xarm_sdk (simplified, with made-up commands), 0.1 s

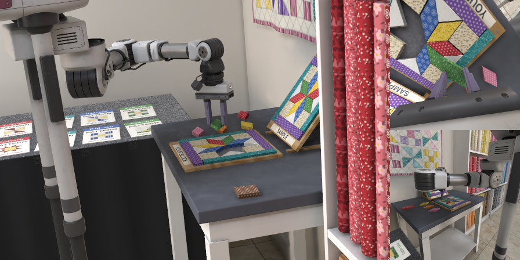R 626 -13 71, 1 1 -100, -69 73 0, 38. Base. Camera -121 -1822 619, 33 90 -28, 92 -37 -9
arm.set_servo_cartesian([626.3, -13.5, 71.1, -179.9, 0.5, -136.6])
arm.set_gripper_position(290)
base.move(0.0, 0.0, 0.0)

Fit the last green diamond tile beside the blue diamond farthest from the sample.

arm.set_servo_cartesian([606.6, -71.8, 70.1, -179.9, 0.0, -140.1])
arm.set_gripper_position(260)
base.move(0.0, 0.1, 0.0)
